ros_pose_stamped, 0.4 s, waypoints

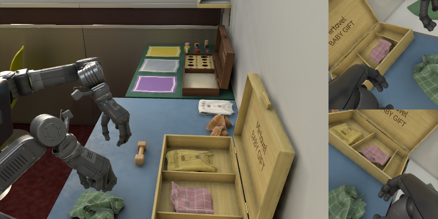R 534 -238 968, -11 9 -99, 99 10 -10, 33, tips 15 23 124, 23 71 125, 6 71 125, -10 40 66, -22 39 59. L 533 -13 969, -12 -5 -99, -94 34 10, 33, tips 15 -23 124, 23 -71 126, 7 -71 126, -10 -40 66, -21 -39 59. Base. Camera 782 -900 1561, -8 88 -47, 100 8 -1
right_pose: {position: {x: 0.5338, y: -0.2382, z: 0.9676}, orientation: {x: -0.671, y: -0.738, z: 0.003, w: 0.074}}
right_gripper: {position: 0.0335}
right_thumb: {thumb_x: 0.0148, thumb_y: 0.0226, thumb_z: 0.1244}
right_index: {index_x: 0.0234, index_y: 0.0707, index_z: 0.1253}
right_middle: {middle_x: 0.0062, middle_y: 0.0713, middle_z: 0.1254}
right_ring: {ring_x: -0.0098, ring_y: 0.0403, ring_z: 0.0658}
right_little: {little_x: -0.0215, little_y: 0.0391, little_z: 0.0593}
left_pose: {position: {x: 0.5332, y: -0.0127, z: 0.9693}, orientation: {x: 0.574, y: -0.816, z: -0.014, w: 0.065}}
left_gripper: {position: 0.0334}
left_thumb: {thumb_x: 0.0152, thumb_y: -0.0228, thumb_z: 0.1243}
left_index: {index_x: 0.0234, index_y: -0.0710, index_z: 0.1256}
left_middle: {middle_x: 0.0065, middle_y: -0.0714, middle_z: 0.1257}
left_ring: {ring_x: -0.0098, ring_y: -0.0402, ring_z: 0.0657}
left_little: {little_x: -0.0214, little_y: -0.0394, little_z: 0.0594}
base: {forward: 0.0000, left: 0.0000, turn_left: 0.000}

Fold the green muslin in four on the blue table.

right_pose: {position: {x: 0.5368, y: -0.2359, z: 0.9663}, orientation: {x: -0.671, y: -0.738, z: 0.004, w: 0.074}}
right_thumb: {thumb_x: 0.0150, thumb_y: 0.0220, thumb_z: 0.1245}
right_index: {index_x: 0.0233, index_y: 0.0711, index_z: 0.1253}
right_middle: {middle_x: 0.0064, middle_y: 0.0715, middle_z: 0.1257}
right_ring: {ring_x: -0.0099, ring_y: 0.0402, ring_z: 0.0658}
right_little: {little_x: -0.0209, little_y: 0.0392, little_z: 0.0587}
left_pose: {position: {x: 0.5367, y: -0.0109, z: 0.9675}, orientation: {x: 0.574, y: -0.816, z: -0.015, w: 0.068}}
left_gripper: {position: 0.0335}
left_thumb: {thumb_x: 0.0151, thumb_y: -0.0229, thumb_z: 0.1243}
left_index: {index_x: 0.0235, index_y: -0.0712, index_z: 0.1256}
left_middle: {middle_x: 0.0062, middle_y: -0.0719, middle_z: 0.1253}
left_ring: {ring_x: -0.0099, ring_y: -0.0402, ring_z: 0.0656}
left_little: {little_x: -0.0213, little_y: -0.0393, little_z: 0.0591}
base: {forward: -0.0226, left: -0.0109, turn_left: 0.000}
